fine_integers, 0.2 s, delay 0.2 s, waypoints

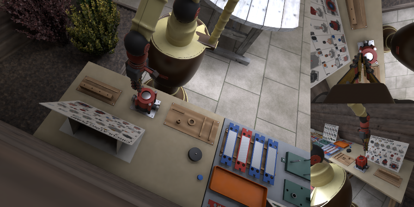R 453 -59 1035, 1 1 -100, -99 11 -1, 4. Base. Camera 827 124 1756, -41 -9 -91, -39 92 8
45337,-5897,103470,-20840,23312,44,380,0,0,0

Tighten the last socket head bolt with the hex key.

44305,-4270,103416,-29216,11486,152,1,-12,-8,-5
